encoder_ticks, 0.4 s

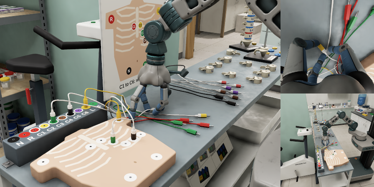R joints 61 -67 42 90 -6 46 -72, 578 -79 23, 1 8 -100, 15 99 8, 116, tips 0 -47 158, 18 0 157, 0 87 158, -18 0 158. Torso joints 549. Base. Camera 35 651 459, 58 -72 -39, -78 -63 0
2747,1291,2528,3078,1976,2571,1234,116,0,-47,158,18,0,157,0,87,158,-18,0,158,549,0,0,2048

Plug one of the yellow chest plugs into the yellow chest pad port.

2748,1290,2528,3079,1975,2570,1235,116,0,-48,158,18,0,158,0,87,158,-18,0,157,549,0,0,2048
